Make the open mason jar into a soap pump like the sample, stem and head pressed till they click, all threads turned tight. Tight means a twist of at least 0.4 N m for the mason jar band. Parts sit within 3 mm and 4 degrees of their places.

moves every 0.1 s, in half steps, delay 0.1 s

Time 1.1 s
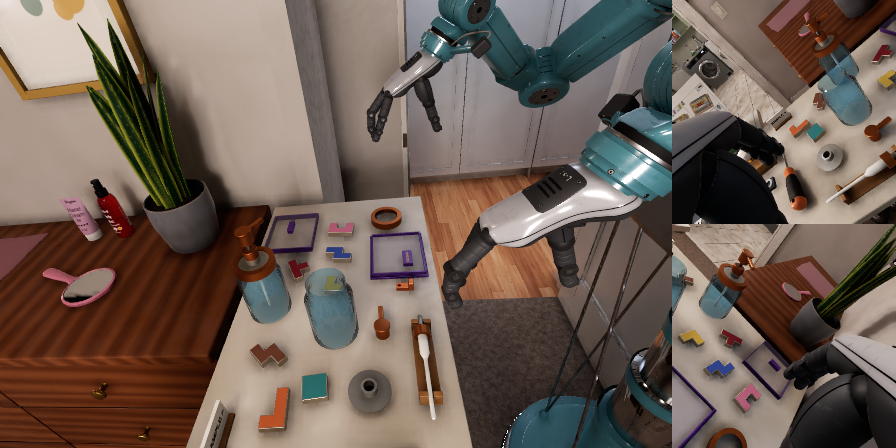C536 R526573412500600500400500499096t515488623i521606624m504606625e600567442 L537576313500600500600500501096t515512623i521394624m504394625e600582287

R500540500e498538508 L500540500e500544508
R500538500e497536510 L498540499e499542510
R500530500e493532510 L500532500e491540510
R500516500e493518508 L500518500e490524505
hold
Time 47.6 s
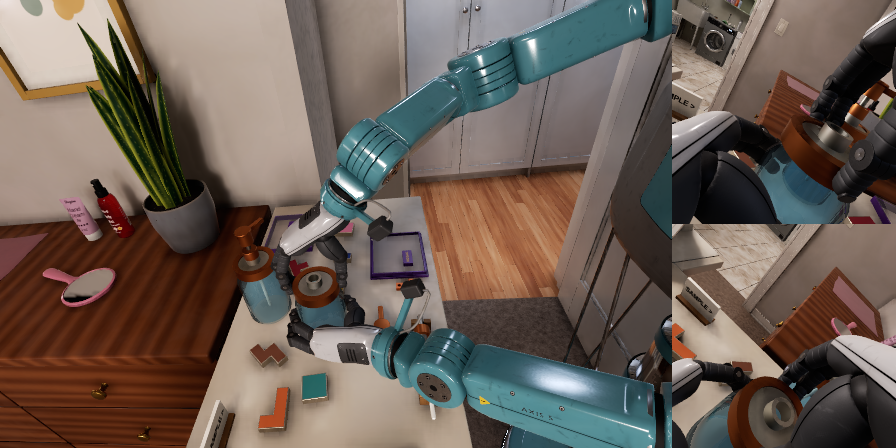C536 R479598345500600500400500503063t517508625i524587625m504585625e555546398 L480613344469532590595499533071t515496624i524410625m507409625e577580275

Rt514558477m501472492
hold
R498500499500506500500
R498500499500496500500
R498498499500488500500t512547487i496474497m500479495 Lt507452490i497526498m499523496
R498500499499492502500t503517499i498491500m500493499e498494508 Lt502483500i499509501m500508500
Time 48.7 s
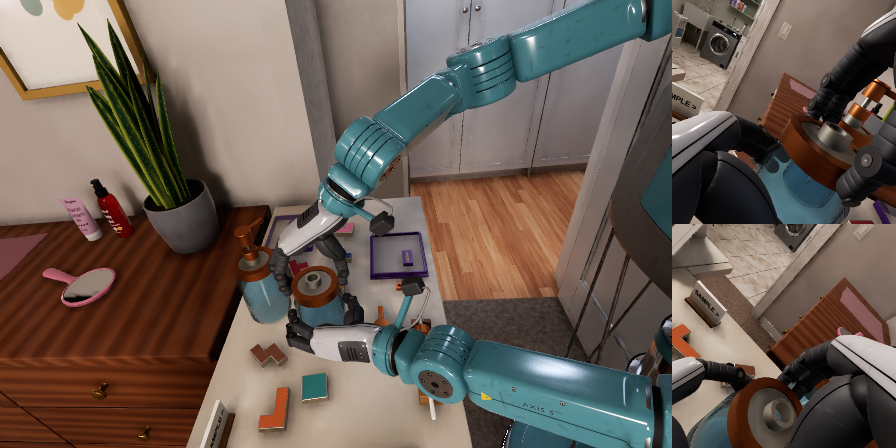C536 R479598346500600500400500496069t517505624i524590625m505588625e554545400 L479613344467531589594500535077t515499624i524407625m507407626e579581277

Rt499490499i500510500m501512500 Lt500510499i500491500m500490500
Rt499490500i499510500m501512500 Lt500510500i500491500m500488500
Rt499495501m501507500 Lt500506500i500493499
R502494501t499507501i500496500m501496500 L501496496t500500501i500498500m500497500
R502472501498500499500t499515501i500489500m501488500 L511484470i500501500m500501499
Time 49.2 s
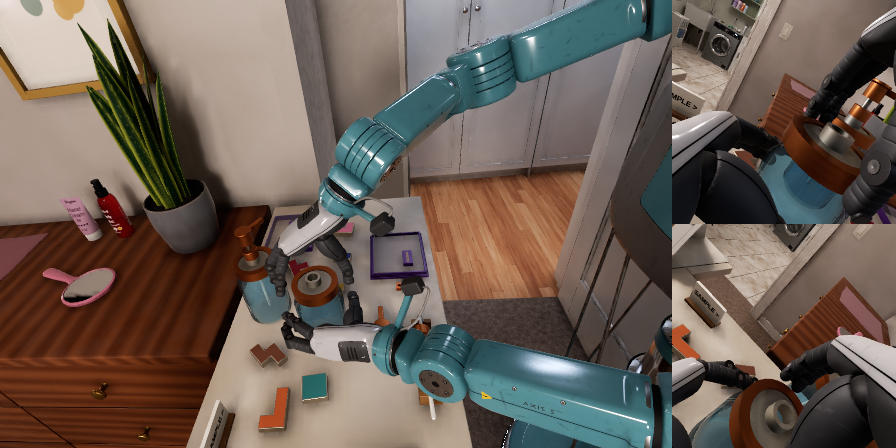C536 R479598345500600500400500497088t516497624i524600626m506599625e554545400 L479613344466531589593499536096t515509624i524396625m507394626e579581277

R506448500491500501500i500489500m500488500 L523470440i500503501m500503500
R535440496482500505500t500511500i500489500m500488500 L526466422t500498500i500503500m500504499
R567452493472502508500t500511500i500489500m500488500 L523470417m500504500e522498408
R586490493465502510500t500504500i500489500m500488500 L517478417i500499499e513484410
R593530491463502512500t500503500i500490500m500495500 L511484418e509478417
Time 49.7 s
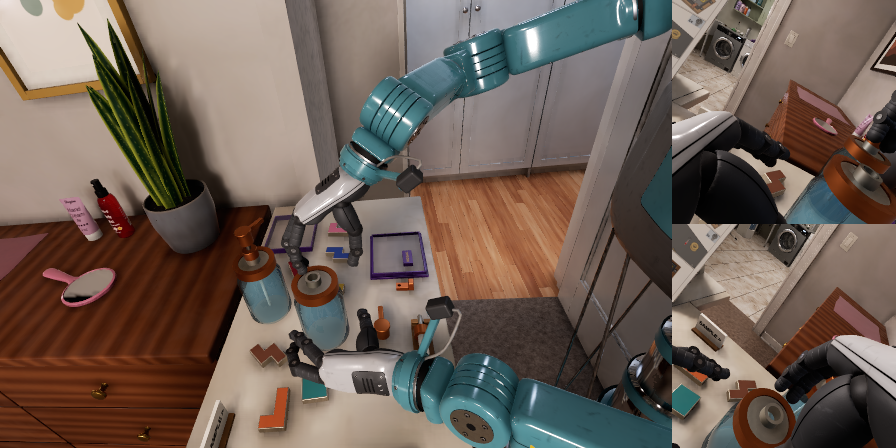C536 R488586344494599484400494498054t515514625i524583626m506582626e556545411 L484606327466532589593500536090t515506624i524403627m507399625e585584260

R591558488461500511500t500502500i500495500m500495500 L505490428e506476433
R587572489462500509500i500496500m500498500 L504494445e503478451
R580580491462500509500t500503500 L503496470
R573582493464502510500t500509499i500494499m500495499
R559574493465502510500t500502500i500499500m500499500 L498500499
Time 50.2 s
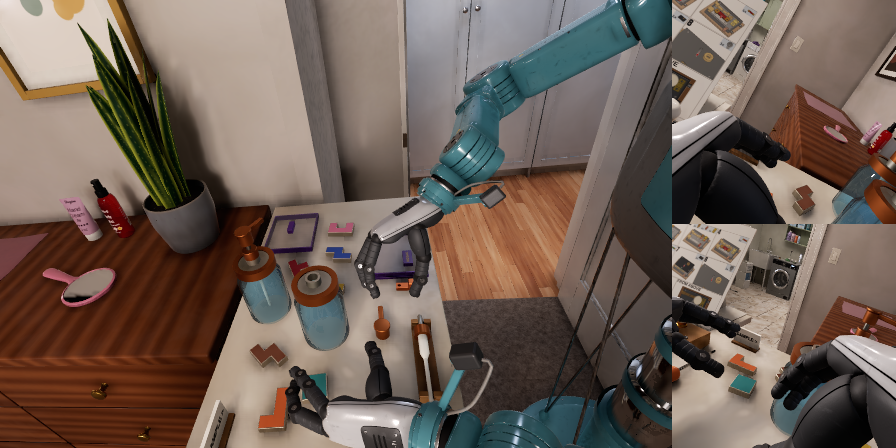C536 R511603340485586452401484502043t515517625i524575626m506576625e572564428 L486604312466531589593500536090t515506624i524404627m507399625e587579245

R544560495467500511500i500501500
R525538499479500506500t500497500m500502500
hold
hold
hold
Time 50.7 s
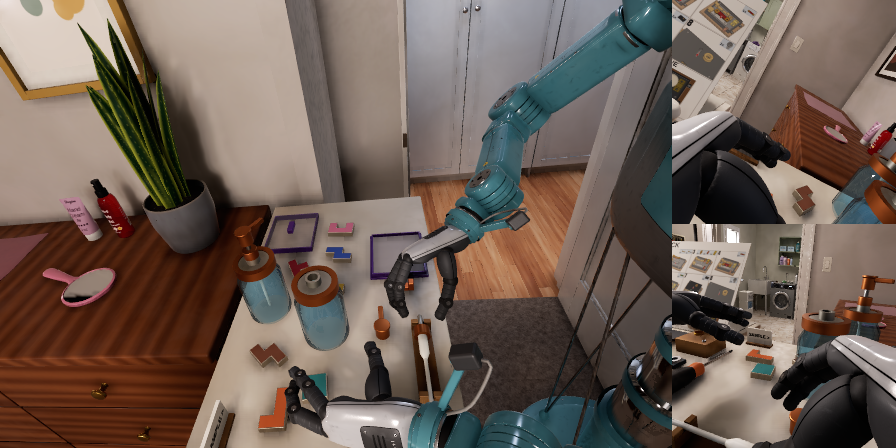C536 R519613339480575436402479507042t515519624i524575625m506575625e587577432 L486604312466531589593500536090t515506624i524404627m507399625e587579245

R501516498e499502496
R501530496500502500500e505510491
R501536496
R503536497500502500500t500503500i500497500m500498500
R501532498t500509500i500491500m500492500
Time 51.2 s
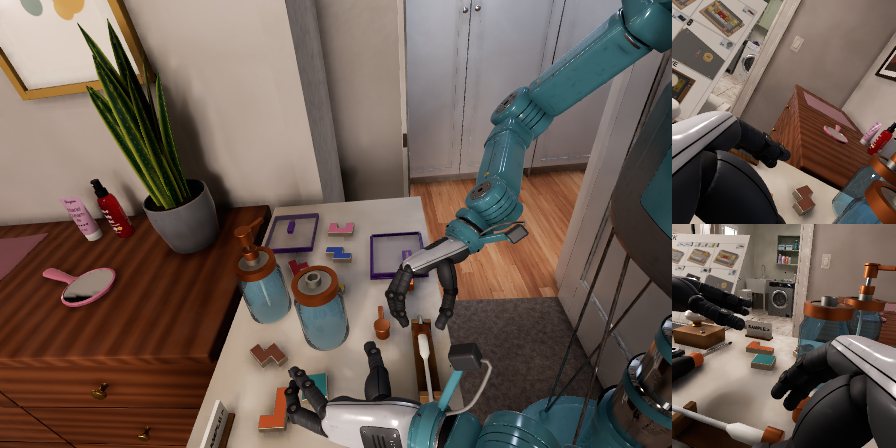C536 R519620338479575437402479508041t515519624i524575625m506575625e589580429 L486604313466531589593500536090t515506624i524404627m507399625e587579245

R500528500t500512500i500488500m500488500
R499516502t500511500i500488500m500488500
R500510500t500503500i500498500m500499500
Rt501507498i499497499m500498499
R500504500t501515495i499495497m500495497
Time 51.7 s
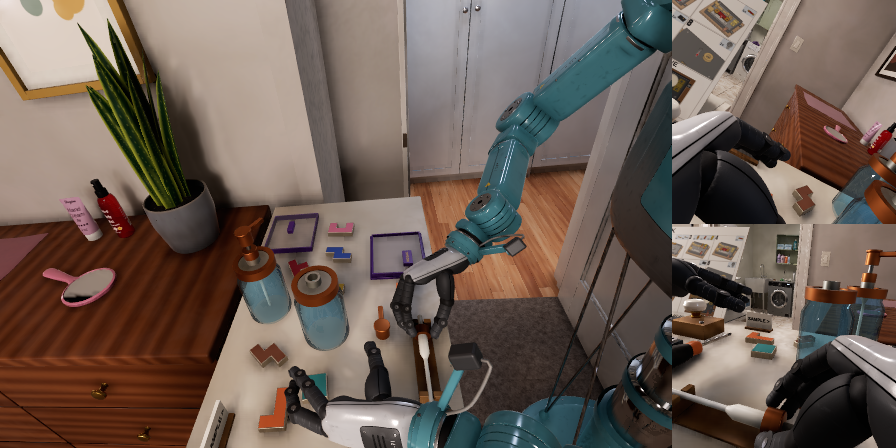C536 R519624338479574437403479508022t515528624i524565626m506566625e590582428 L486604313466531589593500536090t515506624i524404627m507399625e587579245

Rt501518494i499492497m500492496
Rt501518494i499490497m499491496
Rt501517495m499491497
hold
R499496502
R499476502504500501500
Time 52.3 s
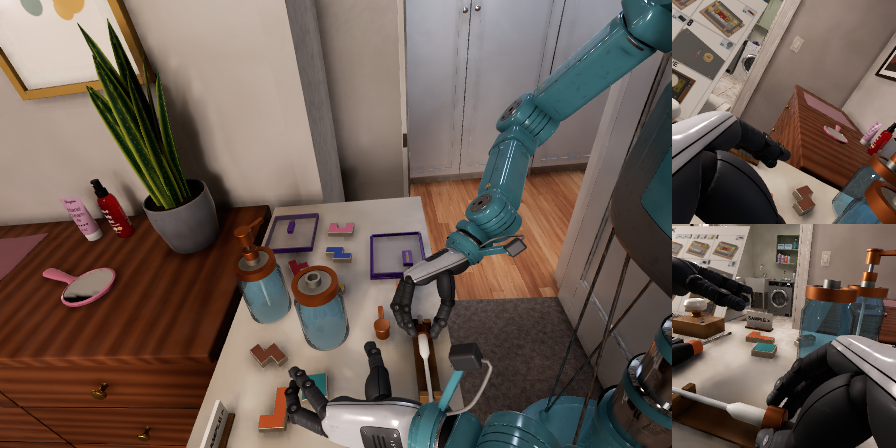C536 R519624338479575437403479508019t516530624i524564625m506564625e590582428 L486604312466531589593500536090t515506624i524404627m507399625e587579245

R498450499508500500500
R493436502518496501500e458460514
R489432507530494503500e446448513
R483432514536492505500e443444508
R480434517537492503500e444442504
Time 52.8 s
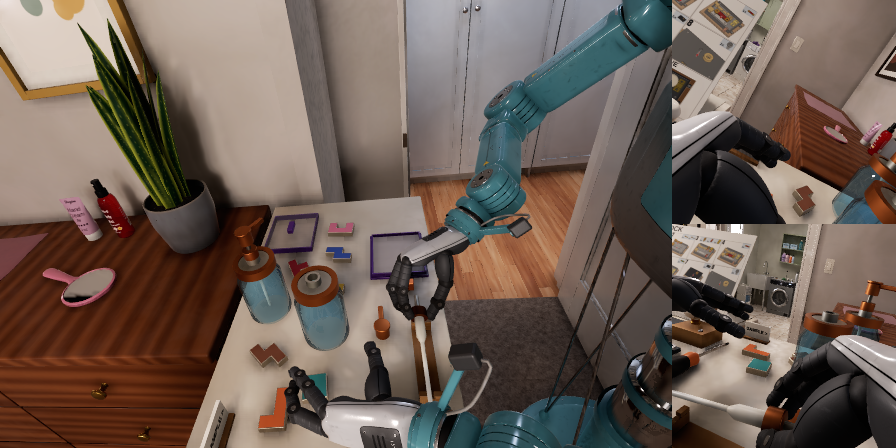C536 R517610340479584450403476502019t515530624i524563625m506564625e580571431 L486604312466531589593500536090t515506624i524404627m507399625e587579245

R478436518539492504500e446442498
R474436517538492505500e450442493
R470438516538492505500
R469438513539492504500
R467440511539492504500
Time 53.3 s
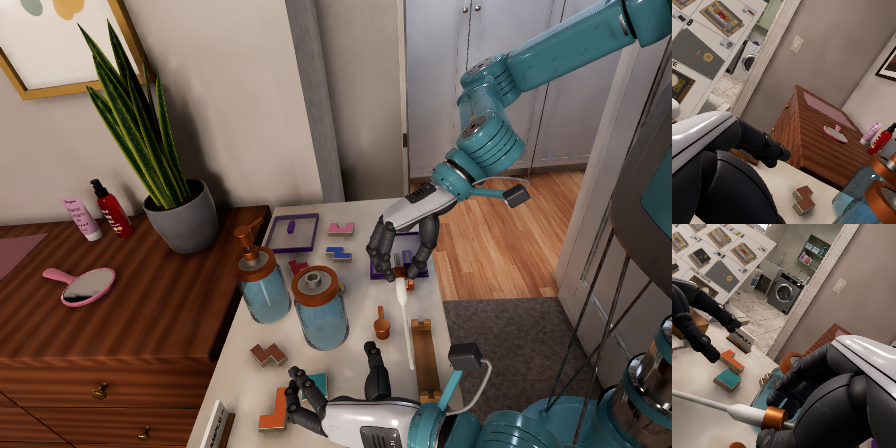C536 R510594346477595480404474486019t515530624i524563625m506564625e567556429 L486604313466531589593500536090t515506624i524404627m507399625e587579245

R465440510539492504500
R462440507539492504500
R461440505538492505500e465438464
R462442501538492505500e468438461
R461444498538492505500
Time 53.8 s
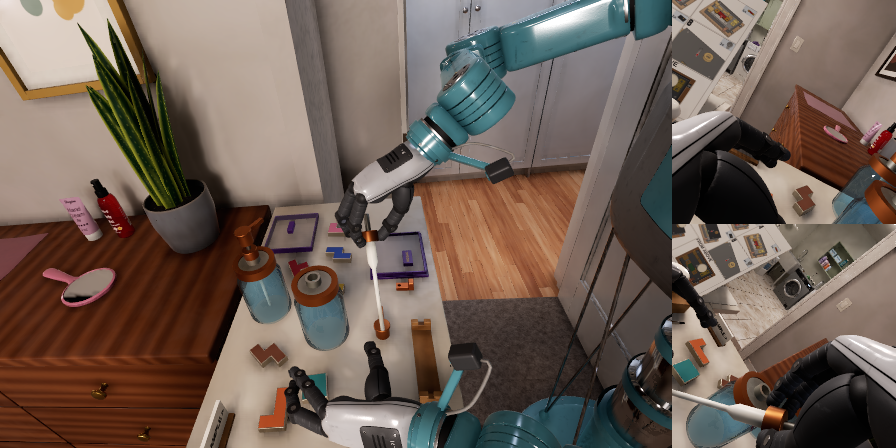C536 R500578349474596513407478470019t515530624i524563625m506564625e557541420 L486604312466531589593500536090t515506624i524404627m507399625e587579245

R460446494538492505500
R457446491538492505500
R455446488538492505500
R455448484536492505500
R456456480536492505500
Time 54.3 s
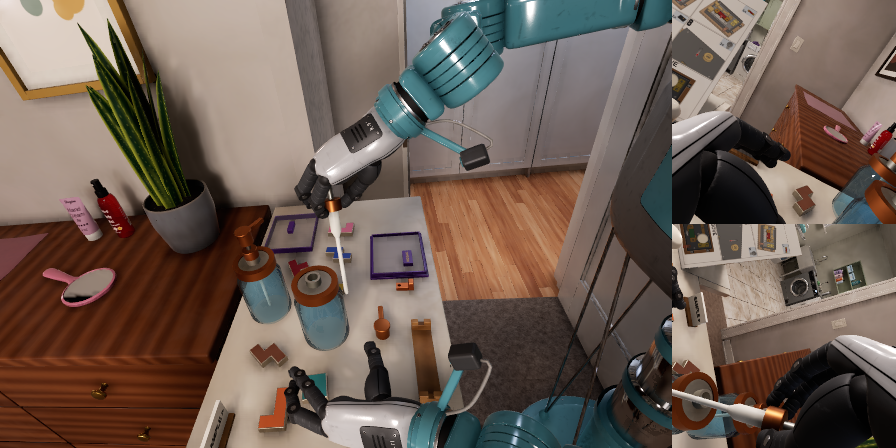C536 R490564349468586540410486458019t515530624i524563625m506564625e552530408 L486604313466531589593500536090t515506624i524404627m507399625e587579245

R459464477536494505500
R467482477536492505500
R475498480534492504500
R486504490522496505500
R495500496508498502500
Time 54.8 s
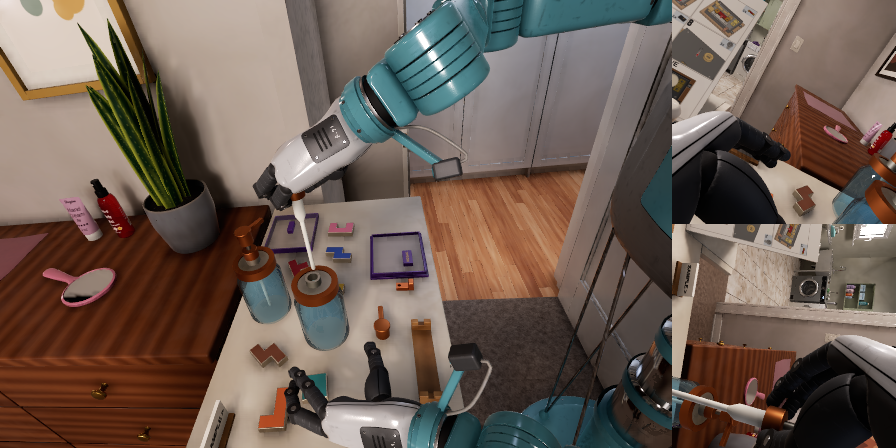C536 R480557344462565565414500449019t515530624i524563625m506564625e552523389 L486604312466531589593500536090t515506624i524404627m507399625e587579245

hold
hold
R499512502496500499500
R497524503493500496500
R497538503e500512506
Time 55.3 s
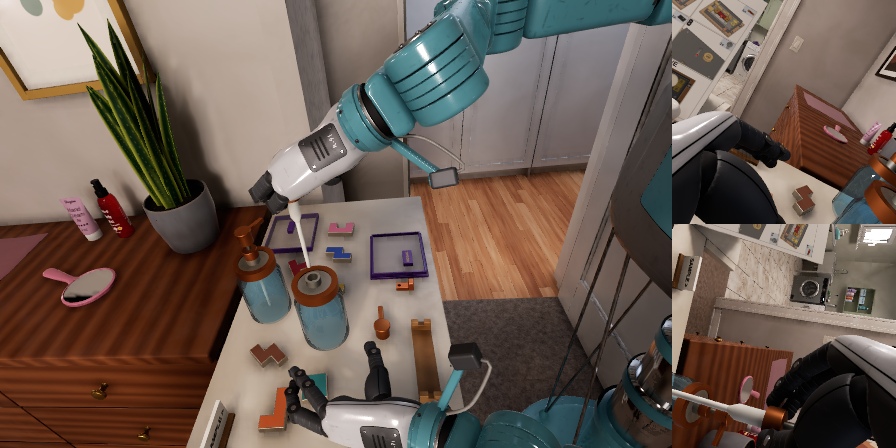C536 R479557344461565565414500449019t515530624i524563625m506564625e552523389 L486604313466531589593500536090t515506624i524404627m507399625e587579245

R500548500
R501562498
R501574498
R500576500
R499566502
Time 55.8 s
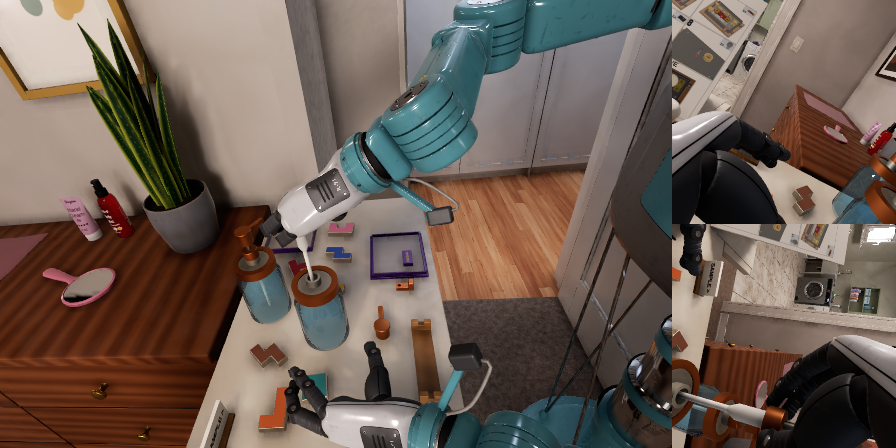C536 R479572344462567564414500449019t515530624i524563625m506564625e552530389 L486604312466531589593500536090t515506624i524404627m507399625e587579245

R500552500
R502540501
R501532498
R500532500
R500532500
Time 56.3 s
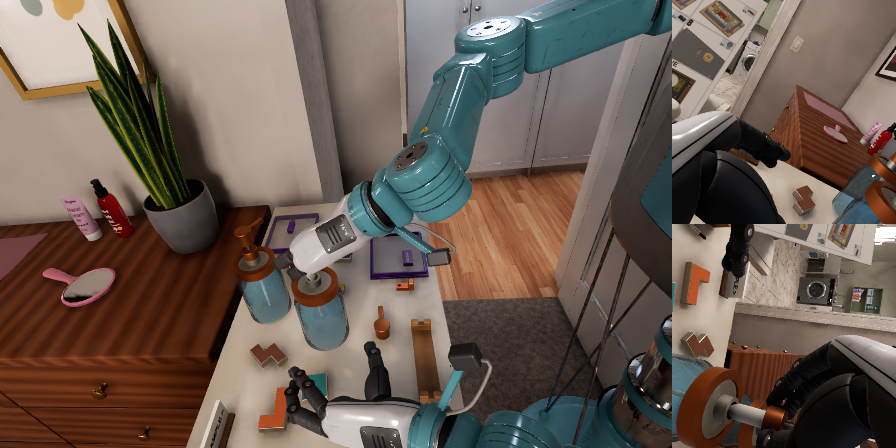C536 R479585344462567564414500449019t515530624i524563625m506564625e553538388 L486604312466531589593500536090t515506624i524404627m507399625e587579245

R500532500e502510492
R500524500
R500514500
R500508500
hold
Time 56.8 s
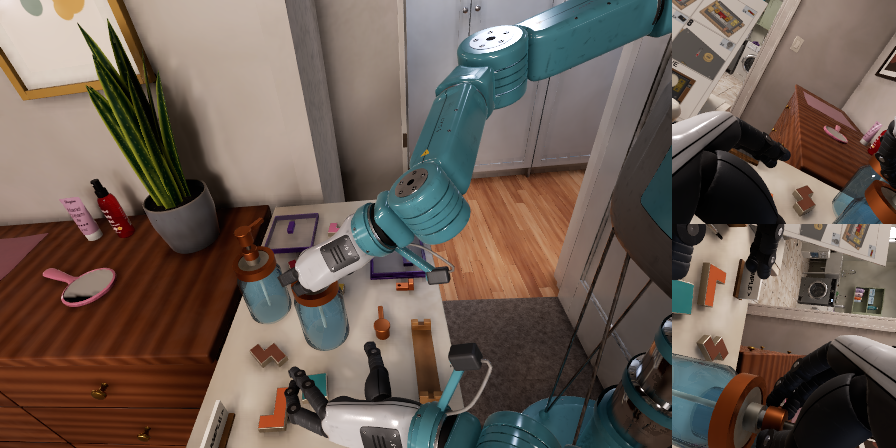C536 R479592344462567564414500449019t515530624i524563625m506564625e554541387 L486604312466531589593500536090t515506624i524404627m507399625e587579245

hold
Rt501514496i499494498m500494498
Rt500505499i500498499m500498499
Rt500499500i500501500m500501500
Rt500499500i500501500m500501500
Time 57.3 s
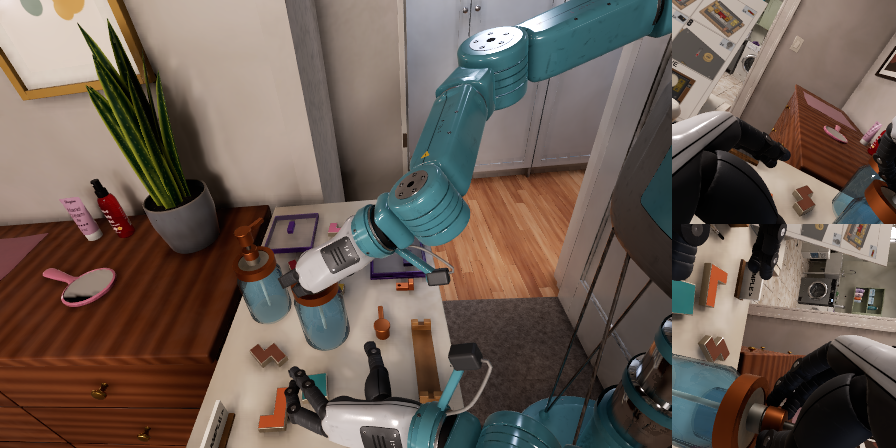C536 R479592344462567564414500449021t515528624i524564625m506565625e554541387 L486604313466531589593500536090t515506624i524404627m507399625e587579245

Rt500498500i500502500m500502500
Rt500498500i500503500m500503500
Rt500495500i500506500m500506500
Rt500493499i500507500m500506500
Rt500494500
